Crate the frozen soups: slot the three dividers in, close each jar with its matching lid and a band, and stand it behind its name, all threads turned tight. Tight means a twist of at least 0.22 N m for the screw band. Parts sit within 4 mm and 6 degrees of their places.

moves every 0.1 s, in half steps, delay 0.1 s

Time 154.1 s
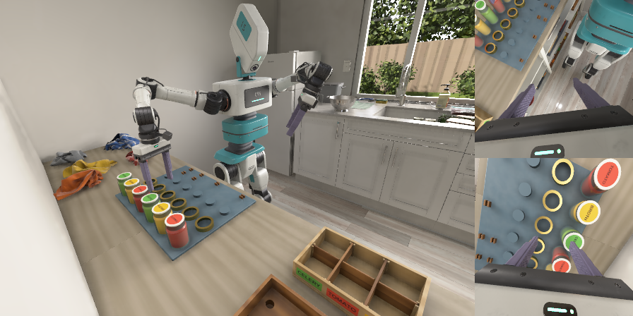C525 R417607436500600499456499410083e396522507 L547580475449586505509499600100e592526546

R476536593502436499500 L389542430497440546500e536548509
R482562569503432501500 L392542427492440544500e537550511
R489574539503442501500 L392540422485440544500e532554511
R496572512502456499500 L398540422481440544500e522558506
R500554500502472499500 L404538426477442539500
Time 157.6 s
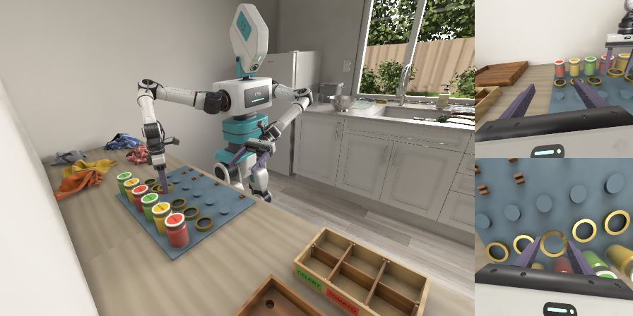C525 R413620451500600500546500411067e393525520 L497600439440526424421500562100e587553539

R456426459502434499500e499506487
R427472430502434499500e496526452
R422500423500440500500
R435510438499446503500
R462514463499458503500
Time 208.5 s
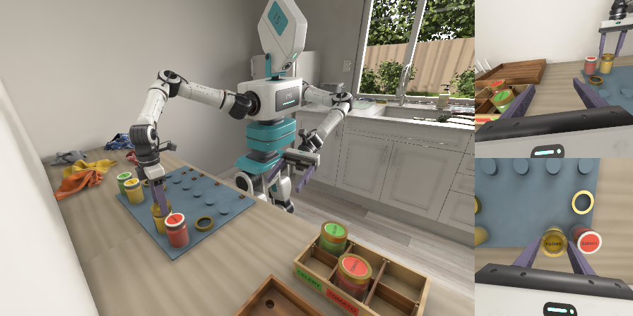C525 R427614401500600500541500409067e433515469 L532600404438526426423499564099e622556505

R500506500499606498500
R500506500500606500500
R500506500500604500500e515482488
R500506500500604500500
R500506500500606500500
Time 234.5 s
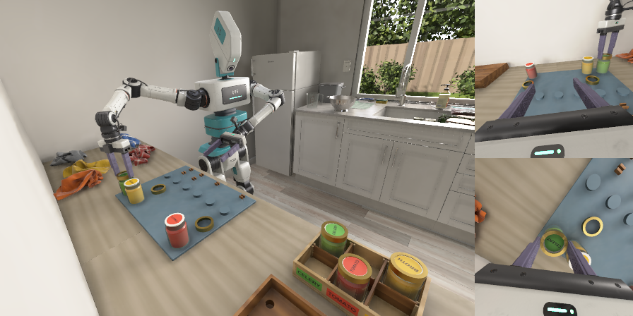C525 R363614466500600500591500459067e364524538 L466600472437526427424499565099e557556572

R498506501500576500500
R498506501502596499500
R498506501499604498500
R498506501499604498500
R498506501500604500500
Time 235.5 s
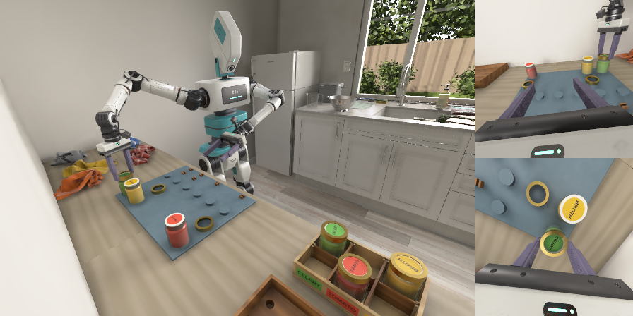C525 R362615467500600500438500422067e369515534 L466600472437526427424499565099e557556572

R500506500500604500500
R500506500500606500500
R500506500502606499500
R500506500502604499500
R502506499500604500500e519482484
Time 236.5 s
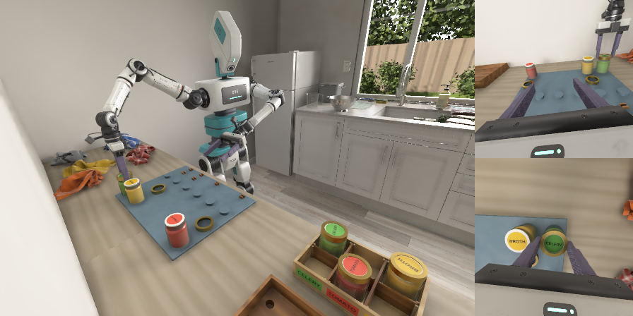C525 R363615467500600500455500589067e382503524 L466600472437526427424499565099e557556572

R502506499500604500500
R500506500500606500500
R500506500500606500500
R500506500500606500500
R500506500499604498500
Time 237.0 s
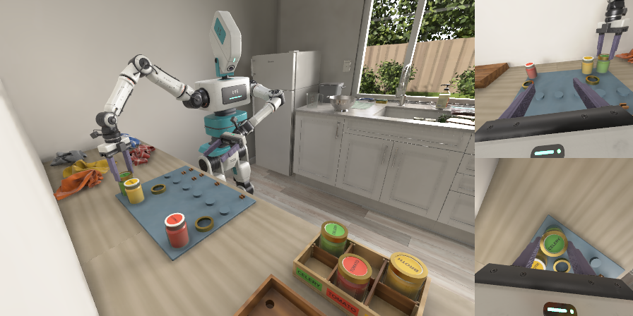C525 R363615466500600500551500586067e391499516 L466600472437527427424499565099e557556572

R500506500499602498500e527498475
R500506500502588499500
R500506500502568499500
R503504501500540500500
hold
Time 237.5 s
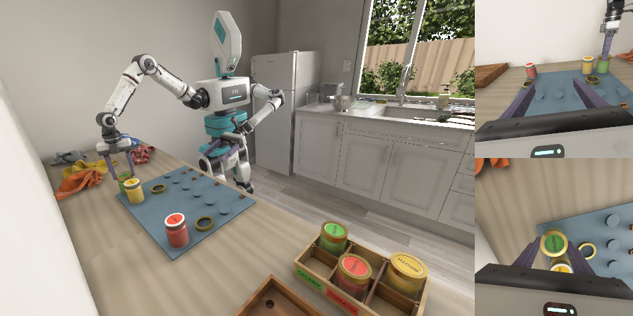C525 R363616466500600499594500533067e397499511 L466600472437527427424499565099e557556572

hold
R503492501502488499500
R503476501502474499500
R501446497500456500500
R502420499500438500500
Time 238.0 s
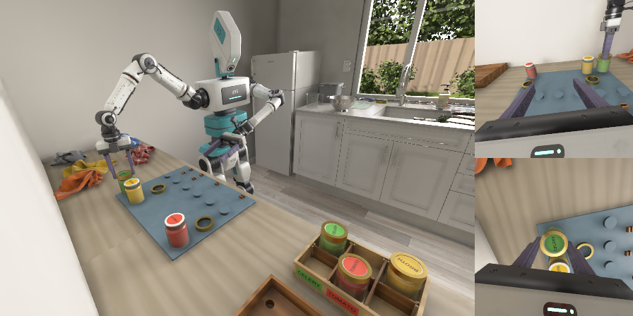C525 R363610466500600501586499550067e397496514 L466601472437527427424499565099e557556572

R504398499500420500500
R512392497500406500500
R540416497497400499500
R569446494497398499500e487482550
R596474492500398500500e463504547
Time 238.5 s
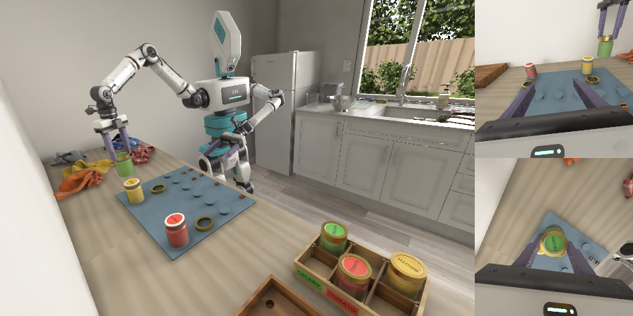C525 R372587466500600500515500599067e396488529 L466600472437527427424499565099e557557572

R613492492501398497500e436530540
R619500490500398496500e423554522
R618500488499398496500e424572498
R620498487497398499500e453562473
R620500487499398498500
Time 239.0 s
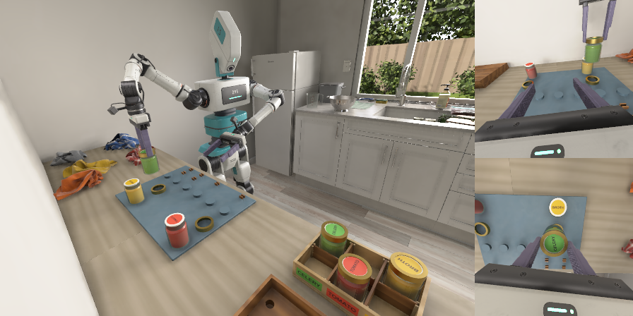C525 R404587463499600501425499566067e380501531 L466600472437527427424499565099e557556572

R620502489501398497500
R619502490499398496500
R619502492499398496500
R621500491499398498500
R619500492501398497500e544528427
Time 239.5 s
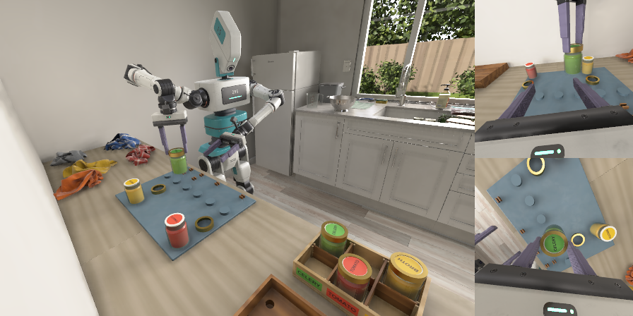C525 R437588460499600500404499472067e384511512 L466600472437527427424499565099e557556572

R614500496500398496500e556508439
R598500513499396496500
R580498535499396496500
R565496550501398497500
R555498558501400497500
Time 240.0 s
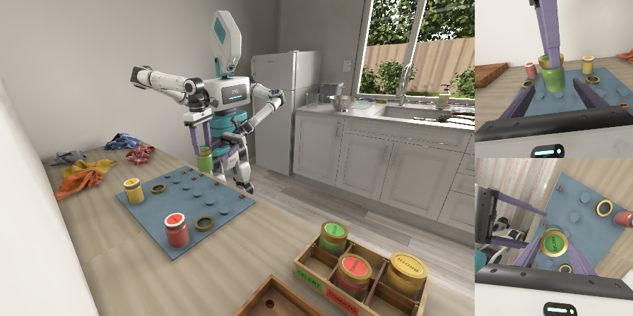C525 R461589466500600501471500404067e396511502 L466601472437527427424499565099e557556572

R547498554499408498500
R540498547499422498500
R528498534502444499500
R517498521502466499500 L500500500500500500460
R508498510500484500500 L500500500500500500460
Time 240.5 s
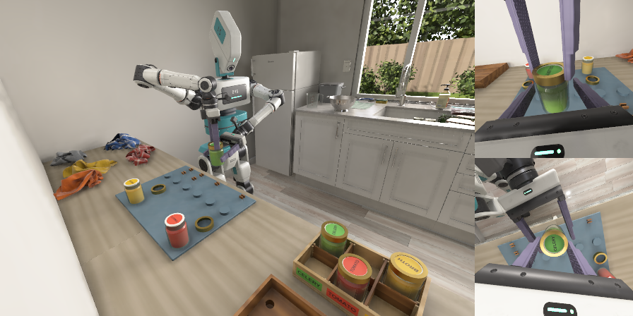C525 R471589477500600501535501406067e400510500 L466601472437527427424499565099e557556572

R503498501 L500500500500500500460
L500500500500500500460
R500498500 L500500500500500500460
R500498500 L499498503500500500490
L499498503500500500490
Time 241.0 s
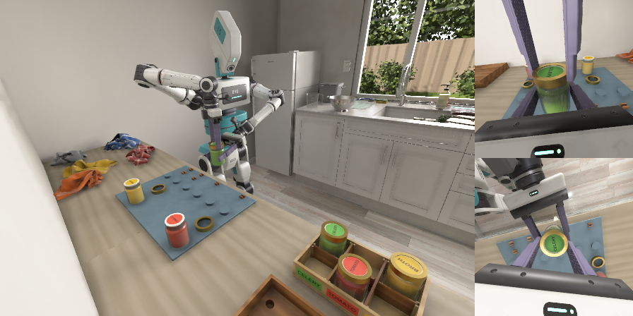C525 R471589478500600501536501407067e400510500 L466601472437527427424499565069e557556572

L498498501500500500490
hold
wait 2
R500498500499528498500
R500500500499558498500
R501500502500578500500
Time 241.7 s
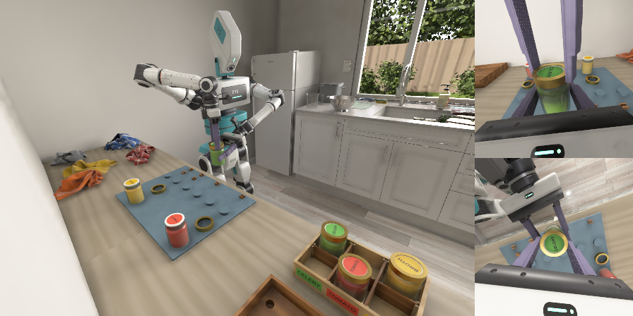C525 R471589478500600501515501401067e400509501 L466601471437527427424499565069e557556572

R503500501500590500500
R503498501500596500500
R501498502500598500500e510478513
R501500502500598500500
R502500499500598500500
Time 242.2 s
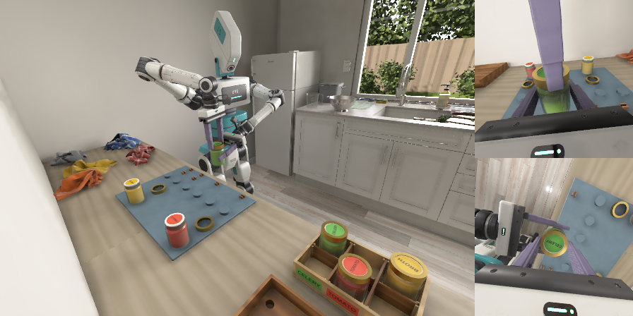C525 R471589478500600501431501427067e403502504 L466601472437527427424498565069e557556572

R502498499500598500500
R503498501500598500500e515478511
R503500501500598500500e508492503
R502500499500598500500e502500499
R502500499500598500500e501504497
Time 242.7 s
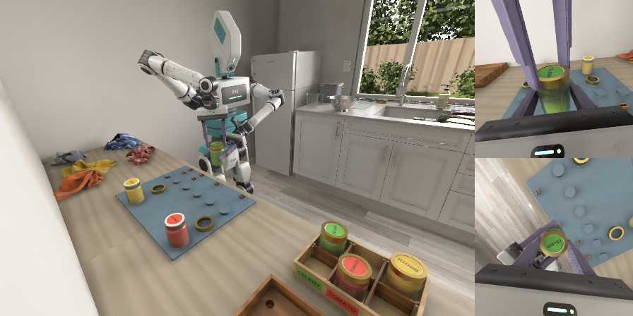C525 R471589478501600501401500513067e406497507 L466601472437527427424498565069e557556572

R502500499500596500500e504498500
R502500499500584500500e502500499
R502498499500568500500e501502497
R502500499500550500500
R502500499499532498500
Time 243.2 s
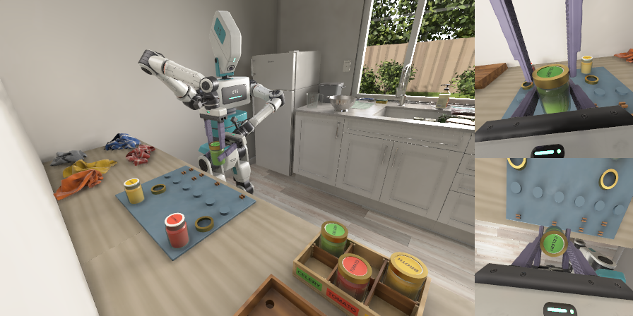C525 R471589478500600501433499574069e407496507 L466601472437527427424499565068e557557572

R503500501499518498492
hold
R502500499499500498504
hold
hold
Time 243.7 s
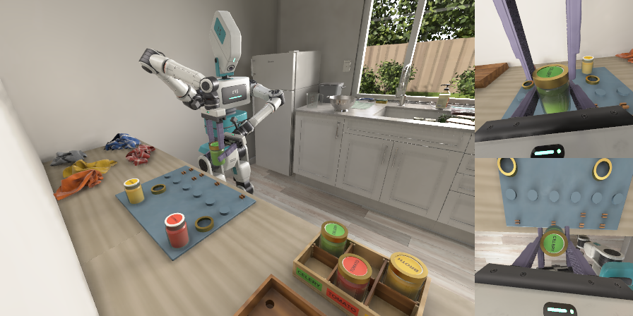C525 R472589478500600501438499579067e408496507 L466601472438527427424499565068e557556572

hold
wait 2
R500500500500518500500e491514493
R500500500500532500500e490516491
R502500499499524498500
R502500499499512498500
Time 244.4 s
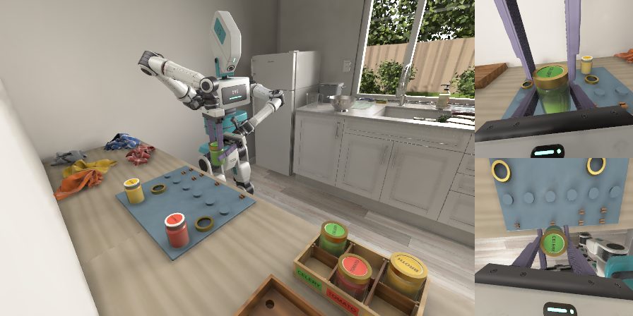C525 R471589478500600501449499586068e406498506 L466601472436527428425499566068e557557572

hold
hold
B501500500
B505500500
B513500500
B523500500
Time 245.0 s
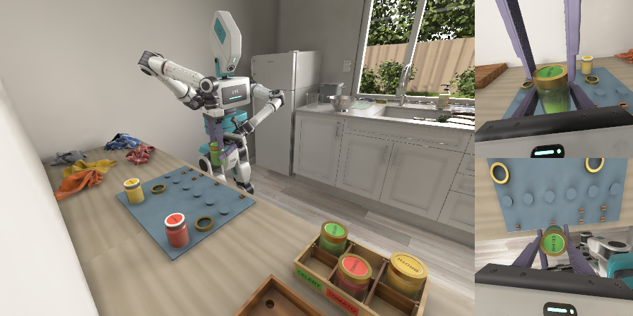C525 R472589477500600501450499587068e408498504 L467600471437527427425499566068e559557571

B533500500
B541500500
B548500500
B554500500
B559500500
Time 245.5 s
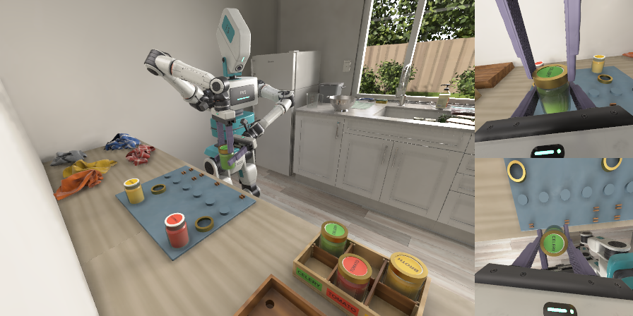C525 R487589461500600501450499587068e424498487 L482601455437527427425499566068e575557553

B563500499
B565500499
B566500500
B566500500
B565500500
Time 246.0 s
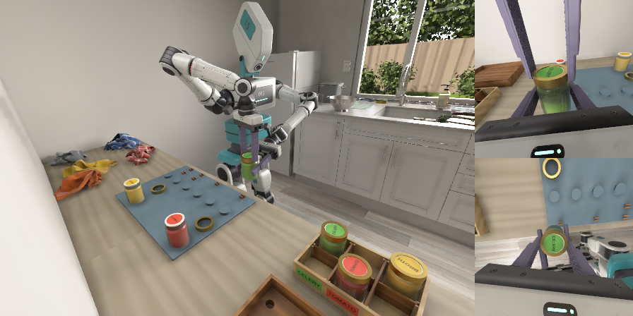C525 R512589435500600501450499587068e450498461 L506601429436527428425499566068e600557527

B562500500
B558500500
B552500500
B546500500
B538500499
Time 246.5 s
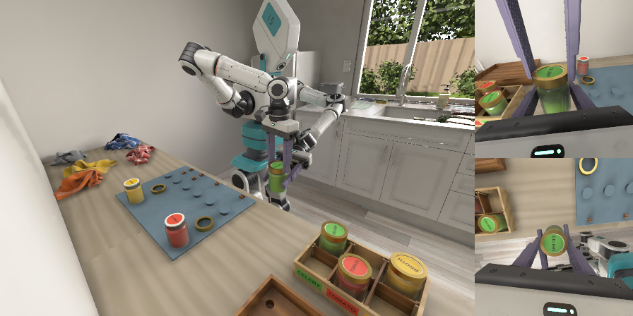C525 R535589411500600501450499587068e471498438 L529601405436527428425499566068e622557504

B530500499
B521500500
B512500500
hold
hold
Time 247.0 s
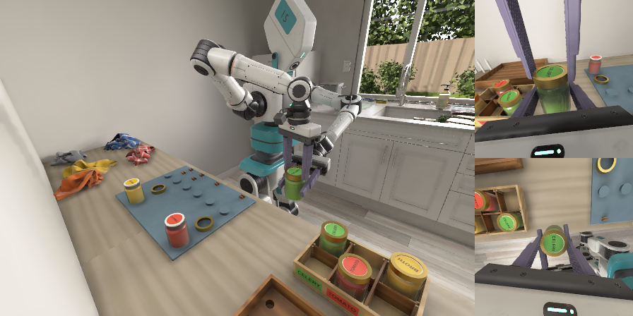C525 R543589402500600501451499587068e478498431 L538601396436527428425499566068e629557497

R498496501498500501500 L499498503500500500531 B500500500
L500500500
R501500497497500499500
R499498498497500499500
R490496491497502499500
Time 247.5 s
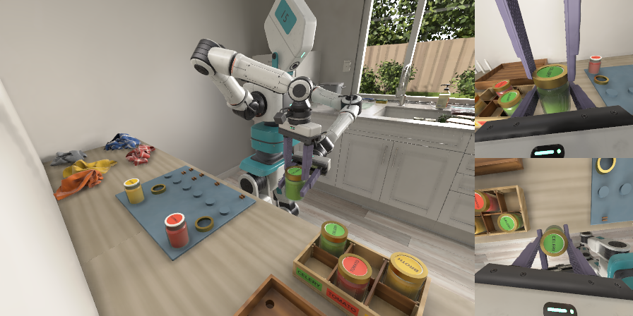C525 R543589402500600501451499587068e478498431 L537601396436526428425499566076e629558497

R479494478498506501500
R462494457500514500500
R449492441500520500500
R445490425500524500500
R454490411500528500500
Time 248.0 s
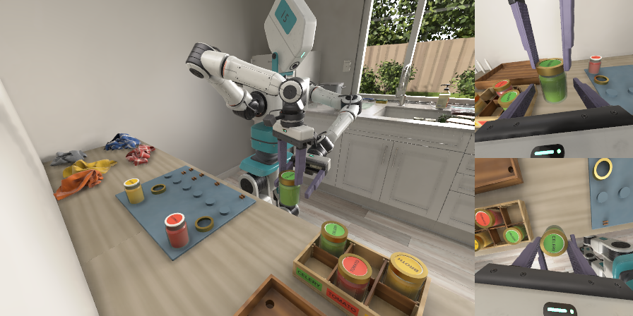C525 R534588391501600500462500592068e473501431 L537601396436527428425499566099e629557497

R492490402499528503500
R533490399499528503500
R557490400498528501500
R561492403497526499500e594528450
R556494413497522499500e585542454
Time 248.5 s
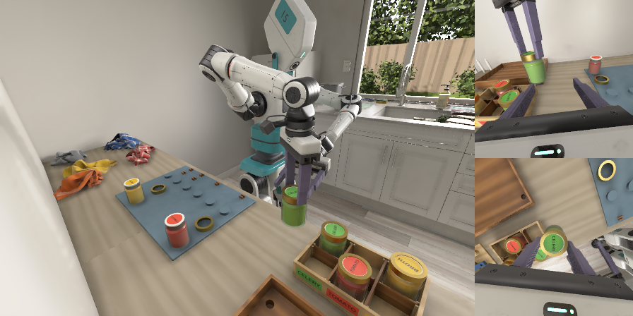C525 R537586364500600501488499599068e494505419 L537601396436527428425499566099e629557497

R547498428497520499500e580542464
R537498451497514499500
R525496471498508501500
R512496487498504501500
hold
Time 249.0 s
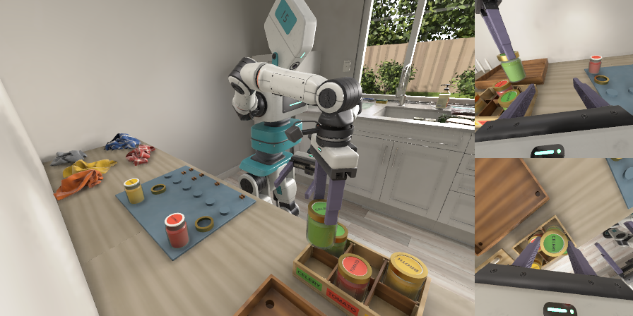C525 R547586349500600500503500600068e509513413 L537601396436527428425499566099e629557497

hold
R500496500
hold
hold
hold
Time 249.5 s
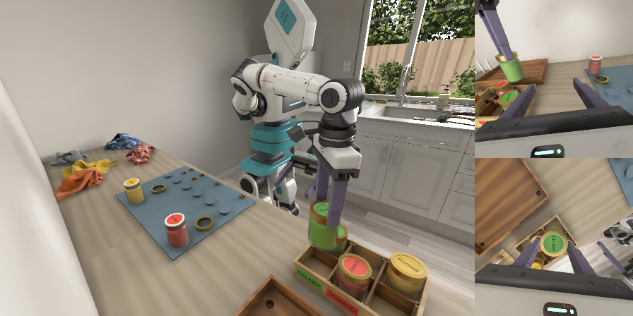C525 R547586349500600500503500600068e509513413 L537601396436527428425499566099e629557497

hold
hold
R499496503
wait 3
R496512501
R494530502
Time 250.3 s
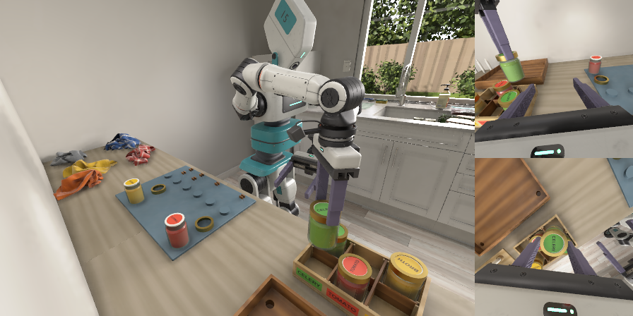C525 R547587349500600500503500600068e508513413 L537601396436527428425499566099e629557497

R494554502500502500500
R498572501
R498582501
R500580500
R501566502
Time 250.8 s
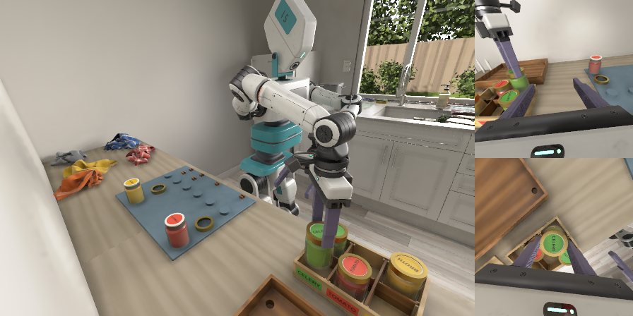C525 R546607349500600500504500600068e508519411 L537601396436527428425499566099e629557497

R501548502
R501530502
R500522500500500500510
R500512500
hold
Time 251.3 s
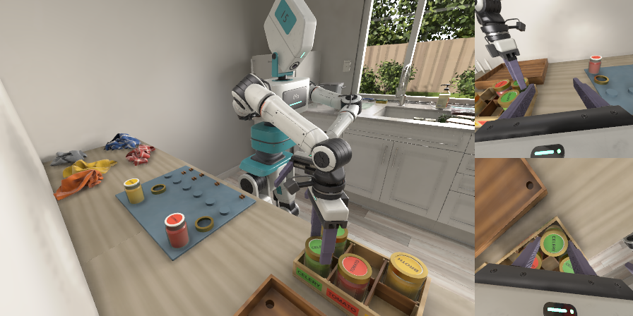C525 R546616349500600500504500600068e509523409 L537601396436527428425499566099e629557497

hold
hold
hold
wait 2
R500482500500498500500
R495464504500494500500
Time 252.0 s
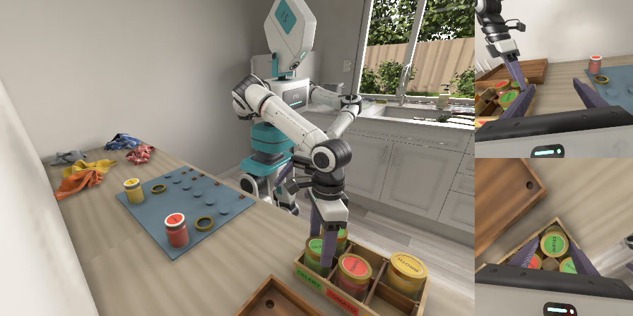C525 R546615349500600500503500600078e508522409 L537601396436527428425499566099e629557497

R478458515500474500500e459476510
R457464528500448500505
R439480537500424500500
R426498546500406500500
R421508550500400500500
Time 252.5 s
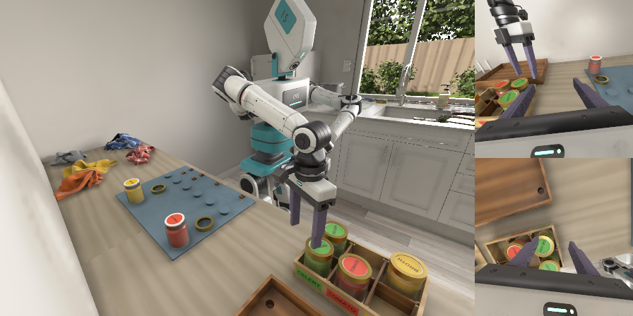C525 R533608357500600499449501586078e489517414 L537601396436527428425499566099e629558497

R421512550501398502500e391528530
R421516550501398502500
R422520548501404502500
R441518536501426502500
R461512526501450502500e452550521
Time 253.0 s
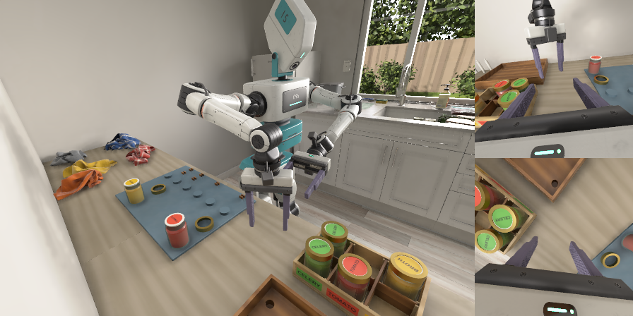C525 R513613370501600499401501514083e461529423 L537601396436527428425499566099e629558497

R467508519501460504500e464552517
R469508519501462502500e472530517
R469510521501460502500e481480523
R459512527501446502500e492426529
R442516538501428502500e490418540
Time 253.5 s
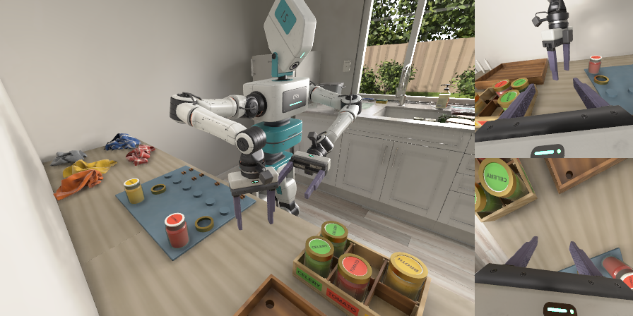C525 R504616376500600500405500470083e454529429 L537601396436527428425499566099e629557497

R431518542500414500500e482438548
R426522546500406500500
R423524550501400502500
R421524550501398502500
R421524550501398502500
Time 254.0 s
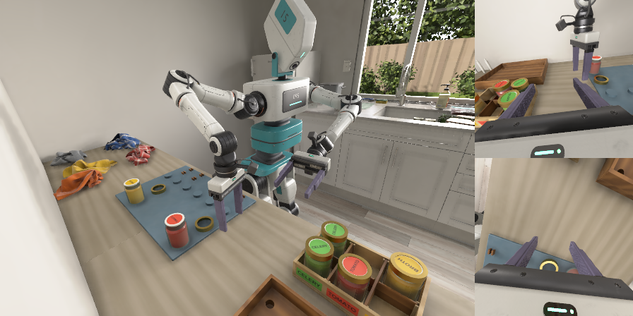C525 R484621389501600499465499407083e448516444 L537601396436527428425499566099e629558497

R421524550501398502500
R427522548501404502500
R437520542501418502500
R452516532501436502500
R467510519501456502500
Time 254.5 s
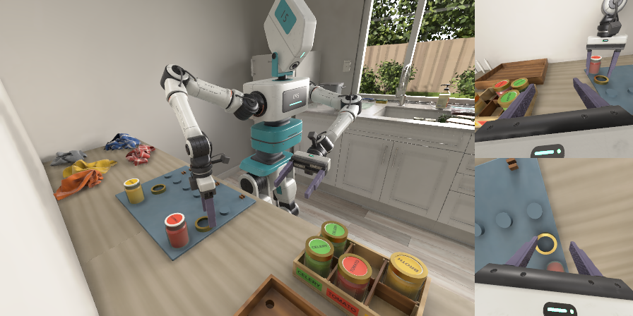C525 R466627401501600499544499410083e443513456 L537601396436527428425499566099e629558497

R481504512503474501500
hold
R498500501501498502500
hold
hold
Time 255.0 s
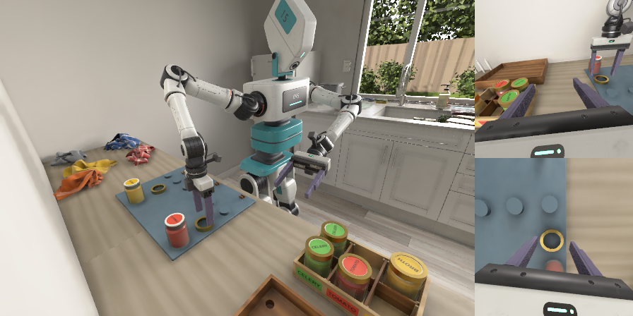C525 R463628402500600500555500416083e442513457 L537601396436527428425499566099e629557497

R494510502
R491520504
R493530503
R496534501
R500530500
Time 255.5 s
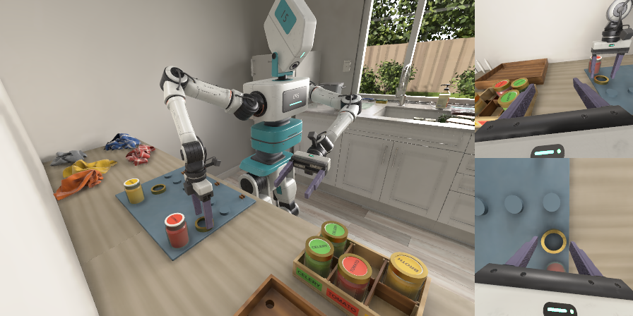C525 R462634403500600500555500416083e442515455 L537601396436527428425499566099e629557497

R500522500500500500480
R500512500
R500504500
hold
hold
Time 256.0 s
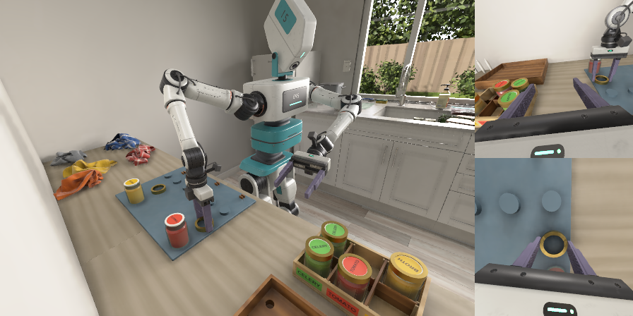C525 R462637403500600500555500416067e442517453 L537601396436527428425499566099e629557497

hold
R500500500500500500494
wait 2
R500484500500494500500
R500464500500488500500
R499436498500478500500
R497412497500466500500
R495394498500460500500e492480557
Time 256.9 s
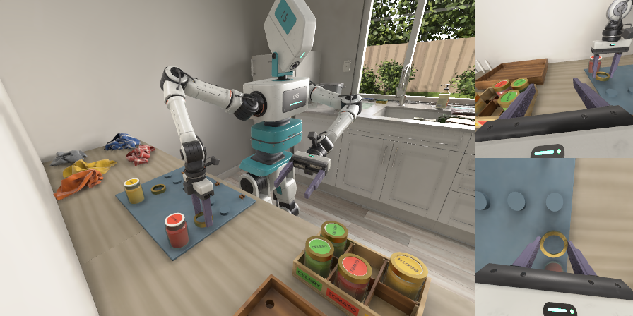C525 R461626402500600500565500424067e442512460 L537601396436527428425499566099e629557497

R489392489500456500500
R459428460500454500500
R430472431502454499500
R423498425503458501500
R434508436499462503500
